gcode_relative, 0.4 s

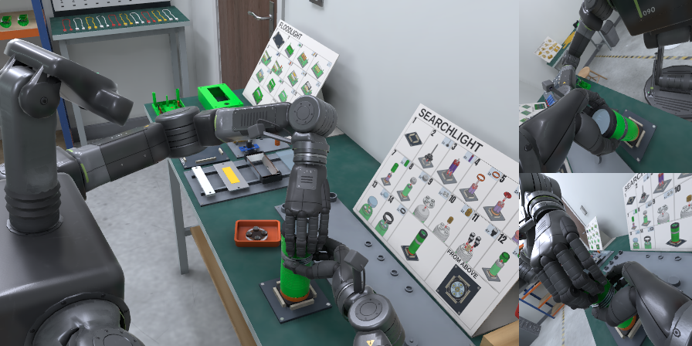R 466 -44 910, -40 88 -25, 91 42 2, 50, tips 18 15 124, 21 81 125, 5 79 125, -12 78 121, -28 76 109. L 462 -38 950, 0 0 -100, 64 77 0, 58, tips 12 -9 124, 21 -83 125, 3 -81 125, -13 -74 122, -28 -77 110. Base. Camera 33 -611 1533, 44 72 -53, 85 -52 0

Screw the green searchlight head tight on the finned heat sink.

T1 G91 G1 X0.0 Y0.0 Z0.0 A0.0 B0.0 C0.0 S35.9
T2 G91 G1 X0.0 Y0.0 Z0.0 A0.0 B0.0 C0.0 S63.2
T2 M100 (thumb) 0.5 1.6 0.0
T2 M100 (middle) 0.0 -3.2 0.0
T2 M100 (ring) 0.0 -10.0 0.0
T2 M100 (little) 0.5 -7.7 0.1
